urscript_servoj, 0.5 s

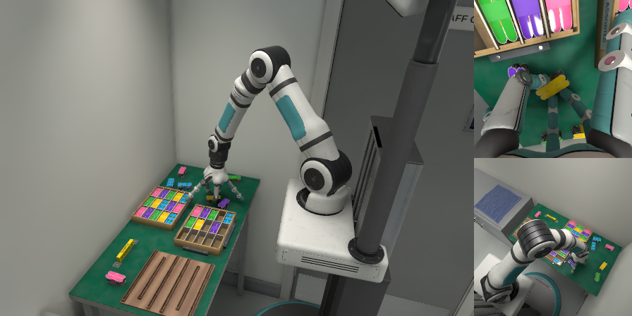R joints 32 38 117 9 23 28, 465 -239 22, 7 2 -100, 36 -93 0, 27, tips 0 -23 147, 112 -36 130, 12 17 147, -13 17 147, -113 -36 129. Torso joints 684. Base. Camera 144 918 917, 17 -84 -51, -97 -22 4
servoj([0.5654, 0.6557, 2.0380, 0.1560, 0.4013, 0.4897])
rq_move(211)
set_thumb([0.000, -0.023, 0.147])
set_index([0.112, -0.036, 0.130])
set_middle([0.012, 0.017, 0.147])
set_ring([-0.013, 0.017, 0.147])
set_little([-0.113, -0.036, 0.129])
set_torso([0.684])
set_base([0.000, 0.000, 0.0000])

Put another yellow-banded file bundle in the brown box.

servoj([0.5628, 0.5588, 2.0653, 0.1347, 0.4718, 0.5075])
rq_move(215)
set_thumb([0.000, -0.021, 0.146])
set_index([0.111, -0.036, 0.131])
set_middle([0.013, 0.017, 0.146])
set_ring([-0.012, 0.016, 0.146])
set_little([-0.110, -0.035, 0.132])
set_base([0.000, 0.000, -0.0001])
